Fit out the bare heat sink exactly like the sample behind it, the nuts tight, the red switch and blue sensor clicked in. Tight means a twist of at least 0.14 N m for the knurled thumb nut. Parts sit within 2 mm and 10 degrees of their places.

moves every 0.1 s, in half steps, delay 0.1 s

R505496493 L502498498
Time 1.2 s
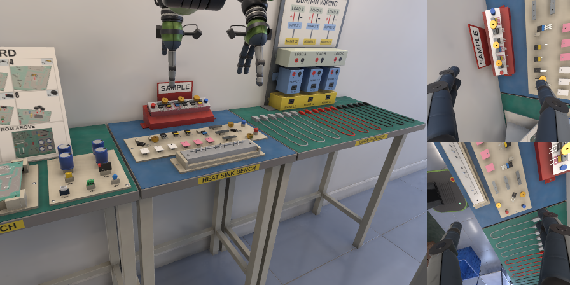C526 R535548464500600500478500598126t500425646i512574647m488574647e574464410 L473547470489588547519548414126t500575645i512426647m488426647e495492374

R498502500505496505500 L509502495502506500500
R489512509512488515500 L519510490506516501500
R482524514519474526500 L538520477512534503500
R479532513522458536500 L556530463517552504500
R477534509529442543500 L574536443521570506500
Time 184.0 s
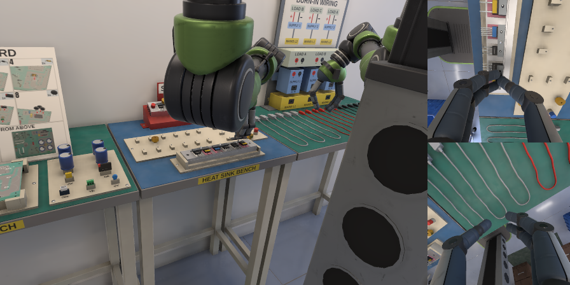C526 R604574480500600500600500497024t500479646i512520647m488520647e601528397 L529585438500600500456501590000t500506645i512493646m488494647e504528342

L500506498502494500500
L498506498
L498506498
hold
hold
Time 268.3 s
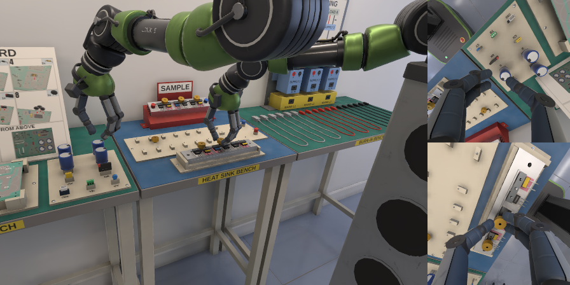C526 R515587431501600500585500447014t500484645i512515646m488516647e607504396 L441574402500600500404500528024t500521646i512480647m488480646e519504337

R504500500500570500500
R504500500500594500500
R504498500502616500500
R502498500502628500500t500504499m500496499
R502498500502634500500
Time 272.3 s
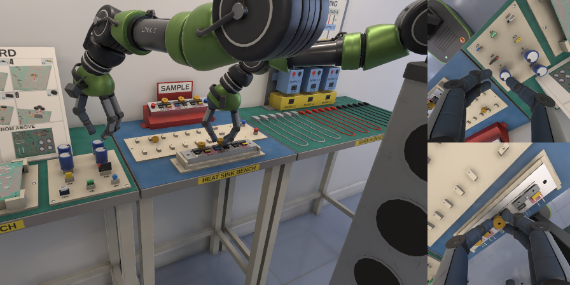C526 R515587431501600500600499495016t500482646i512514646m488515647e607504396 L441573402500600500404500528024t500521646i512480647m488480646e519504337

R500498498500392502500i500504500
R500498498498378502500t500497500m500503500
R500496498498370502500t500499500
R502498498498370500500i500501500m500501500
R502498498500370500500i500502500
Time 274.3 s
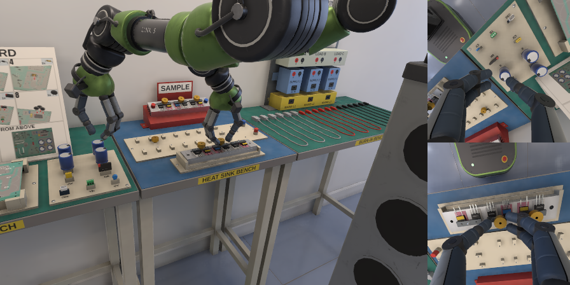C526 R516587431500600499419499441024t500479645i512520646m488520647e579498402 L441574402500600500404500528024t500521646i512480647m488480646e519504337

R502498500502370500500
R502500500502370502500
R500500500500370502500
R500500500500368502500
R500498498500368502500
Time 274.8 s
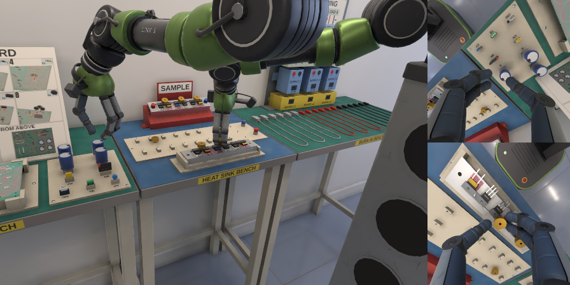C526 R515587431502600499505499400024t500479645i512520646m488520647e595503397 L441574402500600500404500528024t500521646i512480647m488480646e519504337

R500498498500372504500
R500498498500380504500
R500500498498390504500
R500498498500412504500
R500498500500446504500
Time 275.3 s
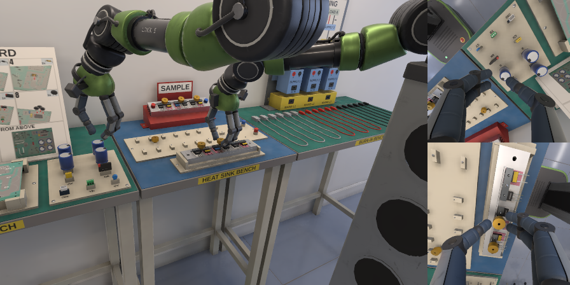C526 R515587431501600500580499440024t500479645i512520646m488520647e607504396 L441573402500600500404500528024t500521646i512480647m488480646e519504337

hold
hold
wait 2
Rt500504500i500496500m500495500
hold
Rt500504500m500495500
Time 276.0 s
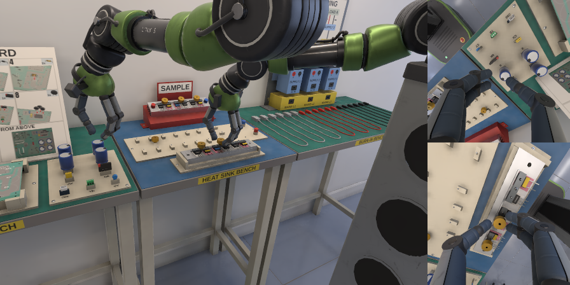C526 R515587431500600500585500448021t500481645i512519646m488518647e608504395 L441573402500600500404500528024t500521646i512480647m488480646e519504337

Rt500504500i500496500m500495500
Rt500500501i500496501m500499500
Rt500499500
Ri500495500
Rt500505499i500499499m500496499
Rt500505499i500499499
Rm500496499
R500498500500510500500i500498499
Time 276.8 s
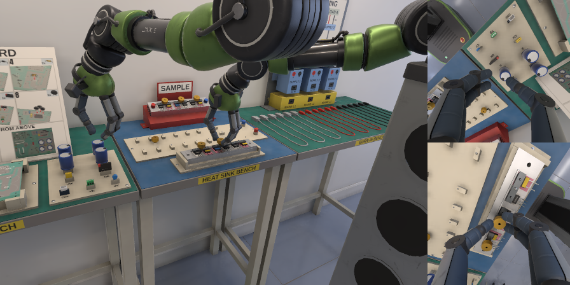C526 R515587431500600500585500448015t500483646i512514647m488515647e608504395 L441574402500600500404500528024t500521646i512480647m488480646e519504337

R502498500500528500500i500497499m500496499
R502500500500554500500
R502500500500582500500
R502500500500604500500
R504498500500622500500
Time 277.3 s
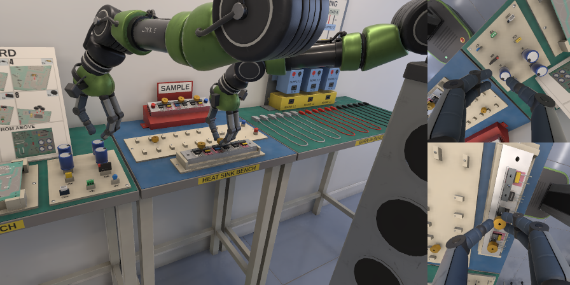C526 R515587431501600499563499422013t500484646i512513646m488515647e604504396 L441573402500600500404500528024t500521646i512480647m488480646e519504337

R502498500502632500500
R504498500502636500500t500504498i500500499m500496498
R504498500502636500500m500495498
R504498500500636500500i500499499
R504498500500638498500i500498500
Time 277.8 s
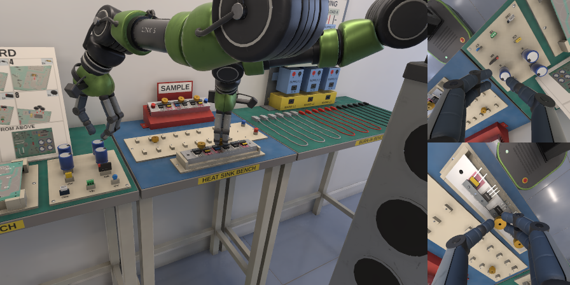C526 R516587431499600500470499405013t500485645i512513646m488515647e589501399 L441574402500600500404500528024t500521646i512480647m488480646e519504337

R504498500500638498500
R504498498500638498500
R504498498498636498500
R504498498498636498500
R502498498498638500500
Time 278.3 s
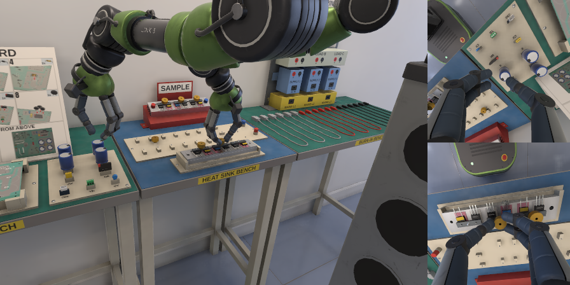C526 R516587430499600501403499477012t500485645i512513646m488515647e574496405 L441574402500600500404500528024t500521646i512480647m488480646e519504337

R502498498498638500500
R502498498498638500500
R502498498498638500500
R502498498498638502500
R502498498498638502500
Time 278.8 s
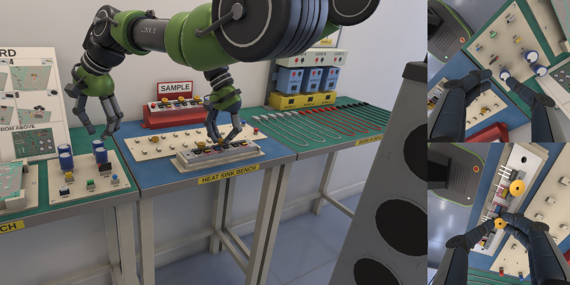C526 R515587430501600501430499571012t500485645i512513646m488514647e576496410 L441574402500600500404500528024t500521646i512480647m488480646e519504337

R502498500498638504500i500499499
R502498500498638504500
R502498500498640504500
R500498500498640504500
R500498500498640504500
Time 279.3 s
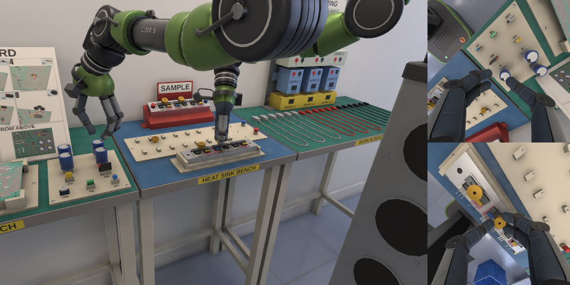C526 R515587430501600501524499597012t500484645i512514646m488513646e591501406 L441574402500600500404500528024t500521646i512480647m488480646e519504337

R500498500500638504500
R500498500500638504500
R500498502502636504500
R502498502502624504500
R502498502502612504500
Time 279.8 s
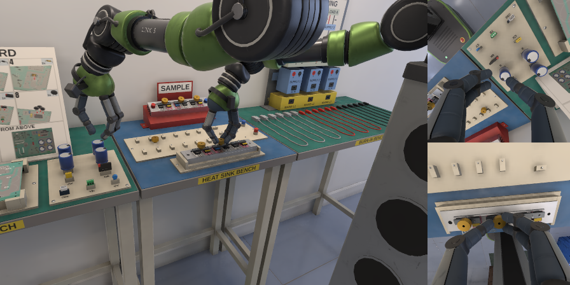C526 R515587430503600500595498530013t500483645i512513646m488513646e605504398 L441574402500600500404500528024t500521646i512480647m488480646e519504337

R500498502502590504500
R500498500503558506500i500499500m500499499
hold
hold
hold
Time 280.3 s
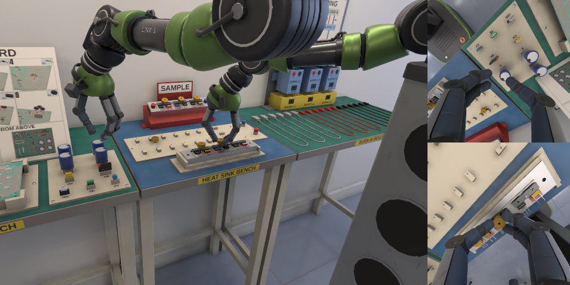C526 R515587431501600500598499480013t500484645i512514646m488513646e608504396 L441574402500600500404500528024t500521646i512480647m488480646e519504337

R502498500500500500500
hold
hold
R502498500500496500500m500498500
R502498500500486500500t500501500i500499500m500499500
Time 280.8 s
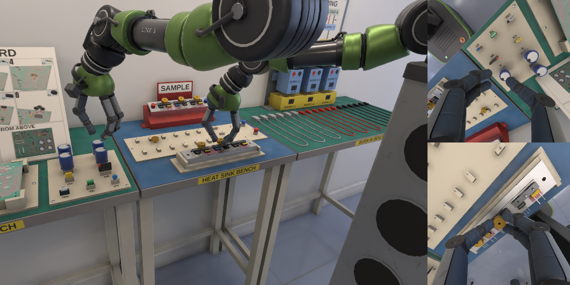C526 R515587431501600500598499481013t500484645i512514646m488514646e608504396 L441574402500600500404500528024t500521646i512480647m488480646e519504337

R502498500500456500500t500499500i500501500m500501500
R502498498500426500500t500498500i500502500m500502500
R502498498500400500500t500497500i500504500m500504500
R502500498498384502500t500497500
R502500498498374502500
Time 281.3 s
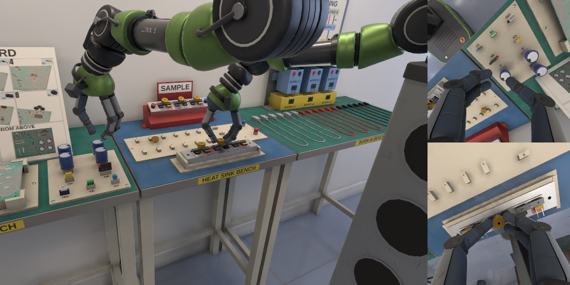C526 R515587430501600501594498534020t500480645i512517646m488516646e604504398 L441573402500600500404500528024t500521646i512480647m488480646e519504337

R500498498498370502500
R500496498498370500500i500502500m500502500
R502498498498370500500m500502500
R504498500500370500500
R506498499500370498500
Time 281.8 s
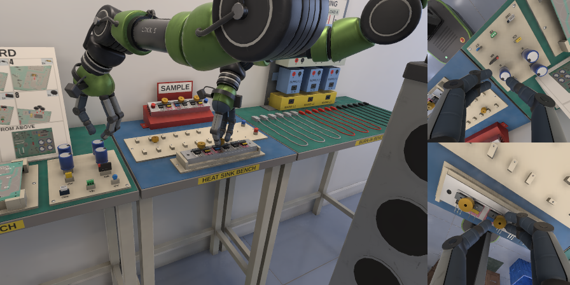C526 R515587430499600501525500597023t500479645i512519646m488519646e590501406 L441574402500600500404500528024t500521646i512480647m488480646e519504337

R506498499500368498500m500501500
R504498500500368498500
R504498500500368498500
R504498500502370498500
R504498502502370498500
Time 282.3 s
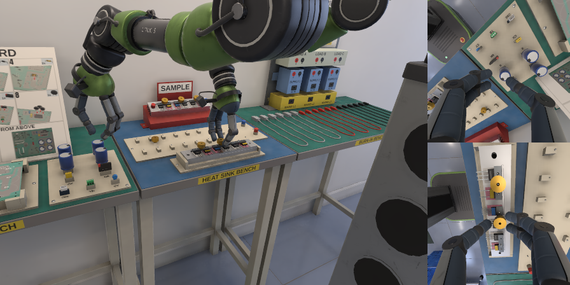C526 R516587430498600500433499574024t500479645i512519646m488520646e577496410 L441574402500600500404500528024t500521646i512480647m488480646e519504337

R504498502502370498500
R504498502502370498500
R504498502502370498500
R502498502502370500500
R502498502502370500500
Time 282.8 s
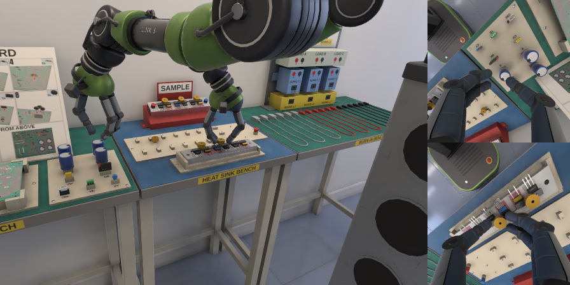C526 R516587431499600499401499486024t500479645i512519646m488520646e574496406 L441574402500600500404500528024t500521646i512480647m488480646e519504337

R502498500502368500500
R502498500502368500500
R502500500502370500500
R500500500500370500500
R500500500500370502500
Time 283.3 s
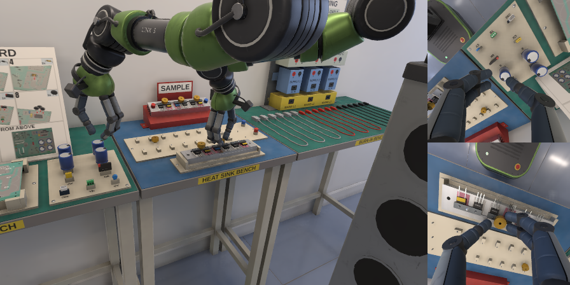C526 R515587431501600499457499410024t500479645i512519646m488520646e587501399 L441574402500600500404500528024t500521646i512480647m488480646e519504337

R500498500500370502500
R502498498500370502500
R500498498500370502500
R500500498500374504500
R500500498500384504500
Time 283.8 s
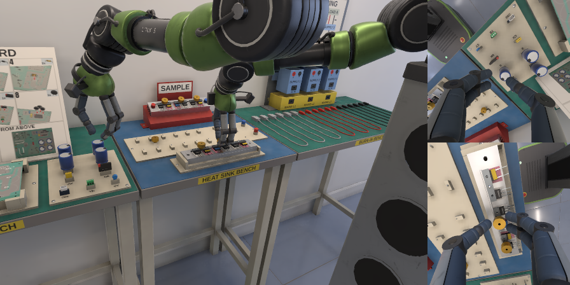C526 R515587431503600499551498414024t500479645i512519646m488520646e603504396 L441573402500600500404500528024t500521646i512480647m488480646e519504337

R500498498498398504500
R498498500498430504500
R500498500500462504500
R500498500
hold
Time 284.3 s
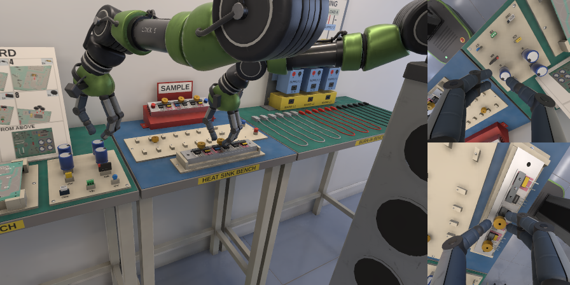C526 R515587431501600500585500448024t500479645i512519646m488520646e608504396 L441574402500600500404500528024t500521646i512480647m488480646e519504337

hold
Rt500503500i500497500m500497500
Rt500505500i500496500m500496500
Ri500496500m500496500
Rt500505500i500496500m500496500
Rt500501500i500496500m500496500
Rt500499500i500495500m500501500
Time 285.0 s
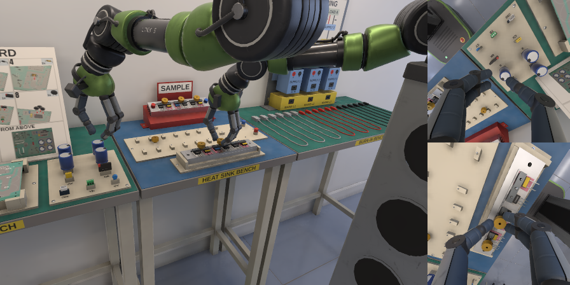C526 R515587431500600500585500448016t500482646i512514647m488516647e608504395 L441573402500600500404500528024t500521646i512480647m488480646e519504337

Rt500502499i500499499m500499499
Rt500506498i500498499m500497499
R502500500500502500500t500506498i500499499m500497499
R502500500500518500500t500505499
R502500500500540500500t500504499
R504500498500570500500
R504500500500594500500t500503499
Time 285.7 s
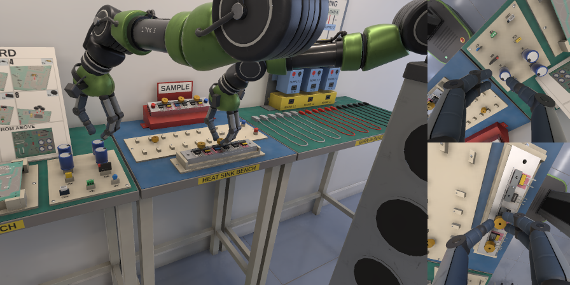C526 R515587431501600500573499432014t500484645i512514646m488516646e606504396 L441574402500600500404500528024t500521646i512480647m488480646e519504337

R504498500500614500500
R504498502500628500500
R504498500502634500500
R504498500502636500500t500504499
R504498500502636500500i500498499m500497499
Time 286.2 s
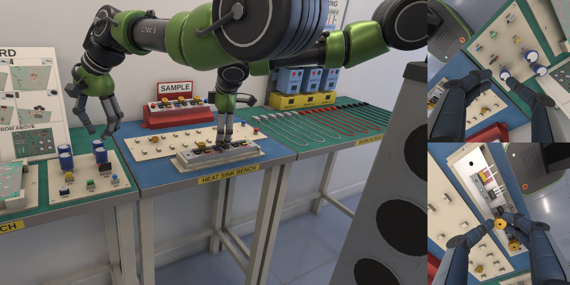C526 R516587431500600499490499401013t500485645i512514646m488516646e594503398 L441574402500600500404500528024t500521646i512480647m488480646e519504337

R504498500500638498500
R504498498500638498500m500496499
R502498498500638498500
R502498498500636498500
R502498498498636500500
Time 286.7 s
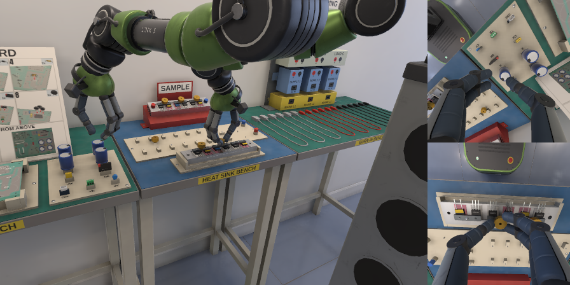C526 R516587431499600500409500458013t500485645i512514646m488515646e577497403 L441574402500600500404500528024t500521646i512480647m488480646e519504337

R502498498498636500500
R502498498498638500500
R502498498498638500500
R502498498498638500500
R502498498498638502500
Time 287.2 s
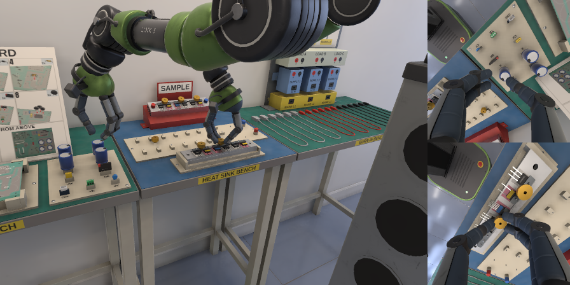C526 R516587430500600501417499555013t500485645i512514646m488515646e574495410 L441574402500600500404500528024t500521646i512480647m488480646e519504337

R500498500498638502500
R500498500498638502500
R500498500498638502500
R500498500498638504500
R500498500500640504500
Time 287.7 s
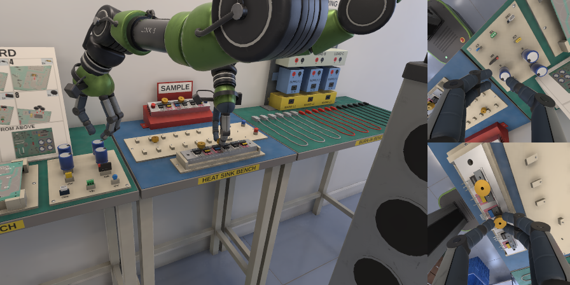C526 R515587430501600501504499600013t500485646i512514646m488515646e586500408 L441574402500600500404500528024t500521646i512480647m488480646e519504337

R500498500500640504500
R502498502500640504500
R502498502500638504500
R502498502500638504500
R502500502502630504500t500505498i500499500m500499500
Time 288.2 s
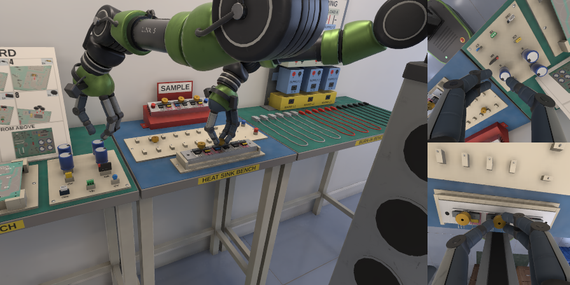C526 R515587430502600500588498548013t500484646i512514646m488514646e601504400 L441574402500600500404500528024t500521646i512480647m488480646e519504337

R502500502502618504500
R502498502502604504500
R500498502502574504500
R500498500502540504500
hold
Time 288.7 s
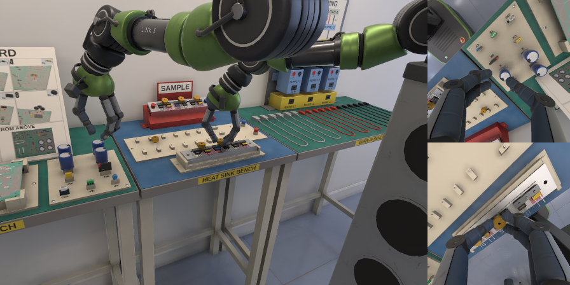C526 R515587431501600499598498482013t500484645i512514646m488514646e607504396 L441574402500600500404500528024t500521646i512480647m488480646e519504337

R502498500
hold
hold
R502498500500498502500t500502499i500499500m500499500
R502498500500492502500t500499500i500501500m500501500
R504498500500470500500t500498500i500502500m500502500
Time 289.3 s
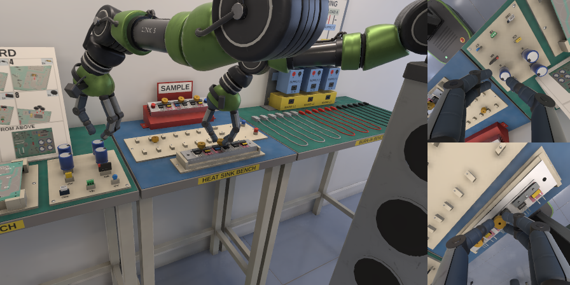C526 R515587431501600500598499481013t500484645i512514646m488514646e608504396 L441574402500600500404500528024t500521646i512480647m488480646e519504337

R504500500500440500500t500497500i500503500m500503500
R502500498500414500500t500496500i500504500m500504500
R500498496500392502500
R500498496500378502500
R500496498500368502500
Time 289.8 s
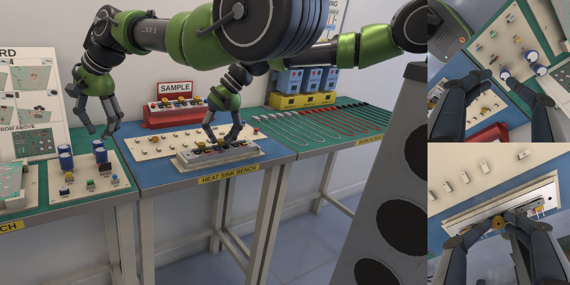C526 R515587430501600501594499535022t500479646i512518646m488518646e603504399 L441573402500600500404500528024t500521646i512480647m488480646e519504337

R502498498498364500500i500501500m500501500
R502498500498362500500i500501500m500501500
R504498500498362498500
R504498500500362498500i500501500m500501500
R504498500500362498500
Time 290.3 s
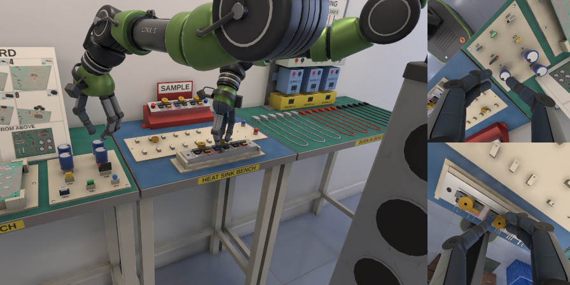C526 R515587430499600501520499598024t500479646i512519646m488519647e588500408 L441574402500600500404500528024t500521646i512480647m488480646e519504337

R504498500500362498500
R506498499500368498500
R506496499500404496500
hold
hold
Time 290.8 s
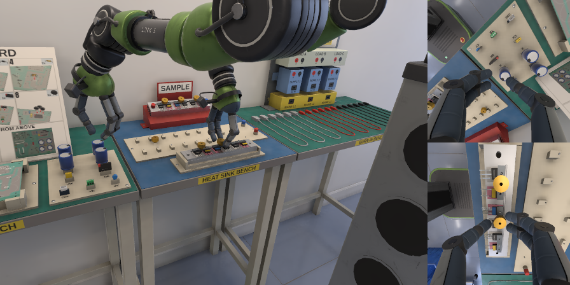C526 R516587430499600499435500576024t500479646i512520646m488520647e576496410 L441574402500600500404500528024t500521646i512480647m488480646e519504337

hold
R502500500
hold
hold
Rt500504500i500497500m500497500
Rt500505500i500496500m500495500
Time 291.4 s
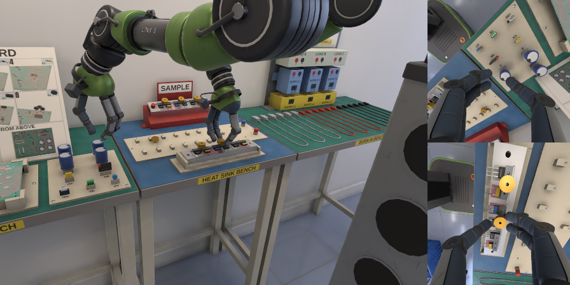C526 R516587430500600500433500574024t500479646i512520646m488520647e576495411 L441574402500600500404500528024t500521646i512480647m488480646e519504337

Rt500505500i500496500
Rt500505500i500496500m500495500
Rt500505500i500496500m500495500
Rt500503500i500500501m500495500
Rt500502499i500499499m500499499
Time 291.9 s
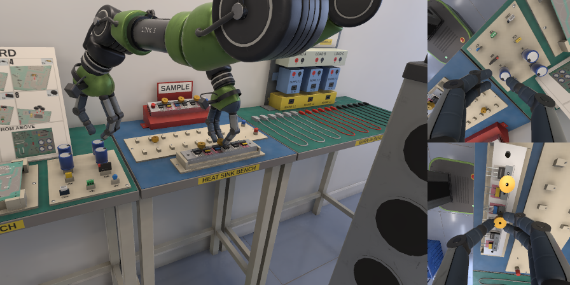C526 R516587430500600500433500574013t500485646i512516646m488514647e576495411 L441574402500600500404500528024t500521646i512480647m488480646e519504337

Rt500505497i500497498m500497498
Rt500504498m500498499
R502498500500516502500t500505498i500496499m500496499
R502498500500538502500
R500498500500572502500
R500498498500602500500
R500498498500620500500
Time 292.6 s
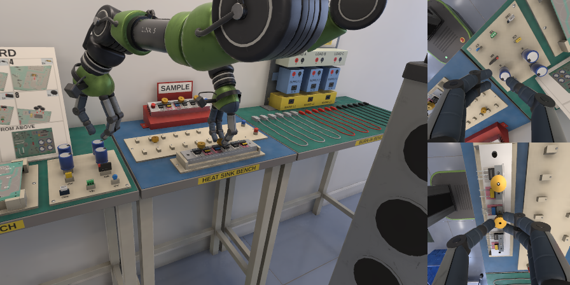C526 R515587430500600500463499593012t500485645i512515646m488514647e580497410 L441574402500600500404500528024t500521646i512480647m488480646e519504337

R500498498500628500500
R500498500500630500500
R500498500500630502500
R500498500500630502500
R502498502500628502500
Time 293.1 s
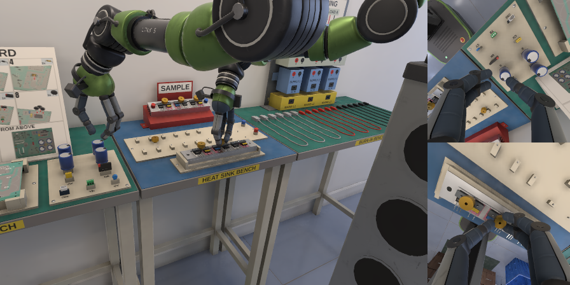C526 R515587430501600501556499583012t500485645i512515646m488514647e595502404 L441574402500600500404500528024t500521646i512480647m488480646e519504337

R502500502500628502500
R502500502502628502500
R502500502502620502500
R504500502502610502500
R502498502502590502500
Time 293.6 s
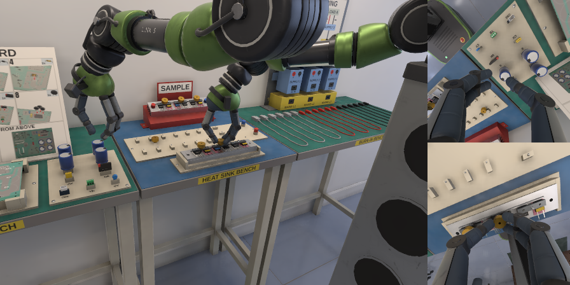C526 R515587430501600499600499505012t500485645i512514646m488513647e606504397 L441574402500600500404500528024t500521646i512480647m488480646e519504337

R502498500502556502500
R502498500502526502500
hold
hold
hold
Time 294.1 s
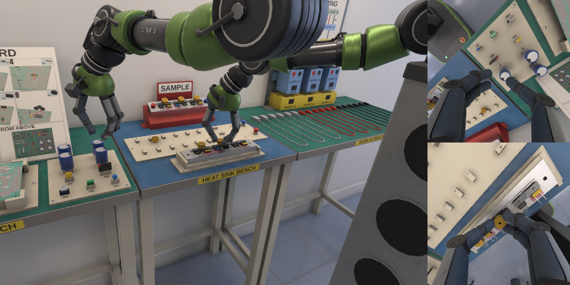C526 R515587431500600500598500480012t500485645i512514646m488514647e608504396 L441574402500600500404500528024t500521646i512480647m488480646e519504337

R504500500502494500500t500504499i500498500
R504500500500486500500t500501500i500499500m500499500
R504500500500458498500t500499500i500501500m500501500
R504500500500430498500t500498500i500502500m500503500
R504500498500404500500t500497500i500504500m500504500
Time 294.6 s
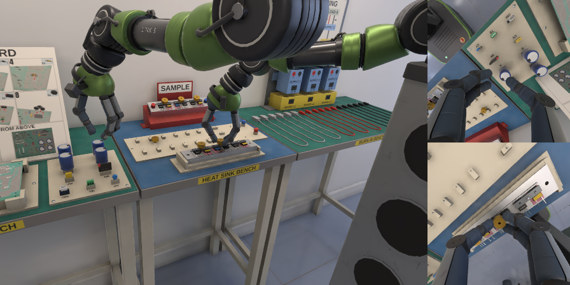C526 R515587431501600500600499501015t500483646i512515647m488514647e607504396 L441573402500600500404500528024t500521646i512480647m488480646e519504337

R502500496500386502500t500496500i500505500m500505500
R502500496498372502500t500497499i500503500
R500498498498366502500
R500496498498362500500m500502500
R502496500500362500500i500501500
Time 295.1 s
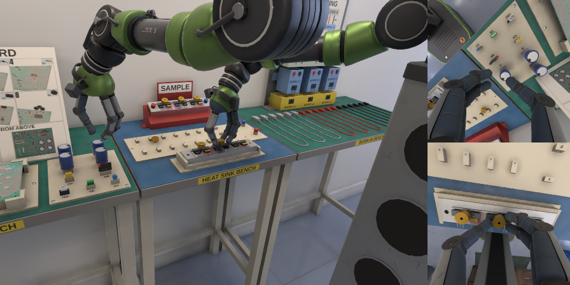C526 R515588430500600501559499580024t500479645i512519647m488519647e596503403 L441573402500600500404500528024t500521646i512480647m488480646e519504337

R504498500500362498500
R504498500500364498500
R504498500500364498500
R504498500500364498500
R506498499500364498500
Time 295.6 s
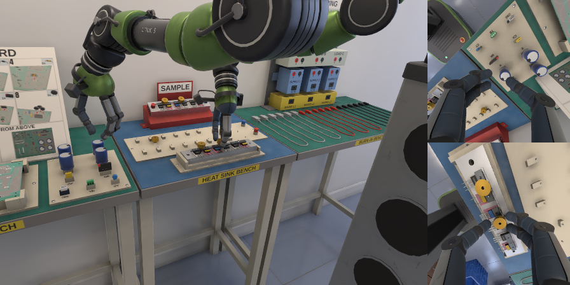C526 R515588430498600500462499592025t500478645i512520647m488520647e581498410 L441574402500600500404500528024t500521646i512480647m488480646e519504337

R504498502502364498500
R504496502502362498500
R502498502502362498500
R502498502502364498500
R502498502502364498500
